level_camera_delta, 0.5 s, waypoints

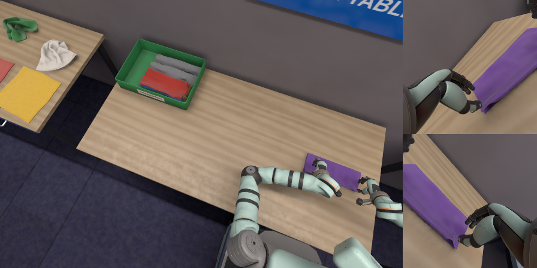R 733 1051 124, 3 100 8, 37 -9 92, 25, tips 13 20 105, 18 58 105, 3 59 105. L 538 1050 204, 3 100 8, -37 9 -93, 26, tips 13 -20 104, 18 -58 106, 3 -59 105. Base. Camera 1122, 0 94 34, 100 0 0

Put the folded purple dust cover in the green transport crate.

R503558493501500499501t500500500i500500500m500500500 L503557494501501499500t500500500i500500500m500500500 B500500500
